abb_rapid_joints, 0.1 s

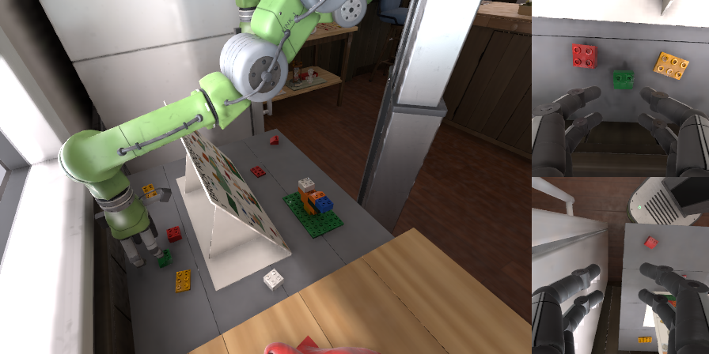R joints -22 -34 61 87 118 150 1, 367 -81 246, 0 0 -100, -76 65 0, 46, tips 18 -31 147, 18 31 147, -18 31 147, -18 -30 146. L joints 46 20 13 49 150 98 61, 412 534 68, -1 -1 -100, -72 69 0, 45, tips 19 30 147, 18 -31 147, -18 -31 146, -18 31 147. Torso joints 837. Base. Camera 31 764 559, 26 -70 -66, -95 -31 -5
T_ROB_R: MoveAbsJ [-22.1,-34.0,60.5,86.9,118.3,149.8,1.2], vmax, fine, tool0;
T_ROB_R: g_MoveTo 46.2;
T_ROB_R: Set_thumb [18.4,-31.2,146.8];
T_ROB_R: Set_index [18.4,31.0,146.6];
T_ROB_R: Set_middle [-18.4,30.6,146.6];
T_ROB_R: Set_ring [-18.4,-30.4,146.3];
T_ROB_L: MoveAbsJ [45.5,19.6,12.8,49.0,150.0,98.4,60.5], vmax, fine, tool0;
T_ROB_L: g_MoveTo 45.4;
T_ROB_L: Set_thumb [18.9,30.4,146.9];
T_ROB_L: Set_index [18.4,-30.9,146.6];
T_ROB_L: Set_middle [-18.4,-30.8,146.5];
T_ROB_L: Set_ring [-18.4,30.6,146.5];
Set_torso [836.8];
Set_base [0.0,0.0,0.0];

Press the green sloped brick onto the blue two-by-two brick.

T_ROB_R: g_MoveTo 46.0;
T_ROB_R: Set_thumb [18.4,-31.0,146.8];
T_ROB_R: Set_index [18.4,31.7,146.5];
T_ROB_R: Set_middle [-18.4,29.9,146.8];
T_ROB_R: Set_ring [-18.4,-30.1,146.4];
T_ROB_L: MoveAbsJ [45.8,20.2,11.9,48.4,150.6,96.8,60.9], vmax, fine, tool0;
T_ROB_L: g_MoveTo 45.0;
T_ROB_L: Set_thumb [18.8,30.5,146.8];
T_ROB_L: Set_middle [-18.4,-30.9,146.4];
T_ROB_L: Set_ring [-18.4,30.8,146.5];
Set_base [0.1,0.0,0.0];
